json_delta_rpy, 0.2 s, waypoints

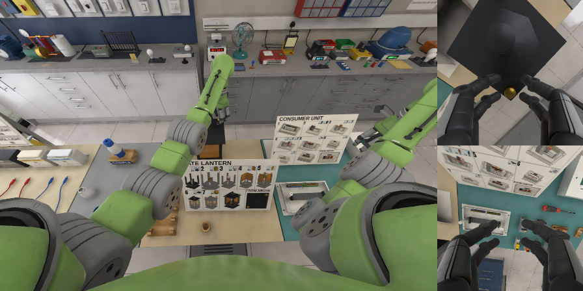R 403 -607 312, 0 1 -100, 19 -98 0, 39, tips 18 -27 147, 18 28 146, -18 28 146, -18 -28 146. L 633 -21 255, -7 9 -99, 78 62 0, 33, tips 18 25 147, 18 -24 146, -18 -24 146, -18 25 146. Base. Head -2 56. Camera 106 -6 797, 55 -2 -83, -4 -100 0

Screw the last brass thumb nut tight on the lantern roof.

{"right": {"position": {"x": 0.1, "y": -0.1, "z": -0.1}, "rotation": {"roll": 0.0, "pitch": 0.1, "yaw": 0.0}, "middle": {"middle_x": 0.0, "middle_y": -0.3, "middle_z": 0.1}, "ring": {"ring_x": 0.0, "ring_y": 0.7, "ring_z": 0.2}}, "left": {"position": {"x": -5.4, "y": -6.7, "z": 0.0}, "rotation": {"roll": 0.1, "pitch": 0.0, "yaw": 29.5}, "thumb": {"thumb_x": 0.0, "thumb_y": 0.1, "thumb_z": 0.0}, "index": {"index_x": 0.0, "index_y": -0.4, "index_z": -0.2}, "middle": {"middle_x": 0.0, "middle_y": -0.2, "middle_z": 0.7}, "ring": {"ring_x": 0.0, "ring_y": -0.3, "ring_z": -0.1}}, "base": {"forward": -0.1, "left": 0.0, "turn_left": 0.0}}
